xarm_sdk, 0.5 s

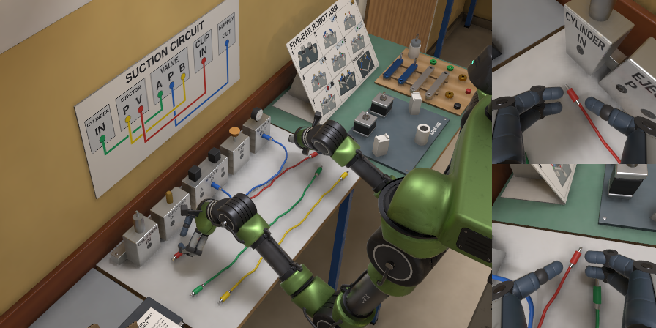R 564 -304 54, 16 -60 -78, -97 -26 0, 28, tips 0 -23 129, 12 22 130, -12 22 130. L 656 218 55, 46 42 -78, 68 -73 0, 28, tips 0 23 129, 12 -22 130, -12 -22 130. Base. Camera -97 996 1384, 41 -59 -70, -82 -57 0
right.set_servo_cartesian([563.7, -304.5, 54.2, -180.0, -38.6, -74.9])
right.set_gripper_position(190)
right.move_thumb(0.0, -23.3, 129.4)
right.move_index(11.5, 22.4, 130.5)
right.move_middle(-11.5, 21.6, 130.4)
left.set_servo_cartesian([656.2, 218.0, 54.7, 179.8, -38.5, 43.3])
left.set_gripper_position(191)
left.move_thumb(0.0, 23.2, 129.5)
left.move_index(11.5, -22.0, 130.3)
left.move_middle(-11.5, -22.4, 130.3)
base.move(0.0, 0.0, 0.0)

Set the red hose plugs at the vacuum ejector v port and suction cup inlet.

right.set_servo_cartesian([567.1, -312.2, 21.2, -179.1, -21.0, -83.3])
right.set_gripper_position(188)
right.move_thumb(0.0, -23.5, 129.5)
right.move_index(11.5, 22.1, 131.0)
right.move_middle(-11.5, 21.7, 130.1)
left.set_servo_cartesian([657.0, 225.0, 21.2, 178.7, -20.5, 52.2])
left.move_thumb(0.0, 23.5, 129.3)
left.move_index(11.5, -22.2, 130.2)
left.move_middle(-11.5, -22.3, 130.3)
base.move(-0.2, 0.0, 0.0)
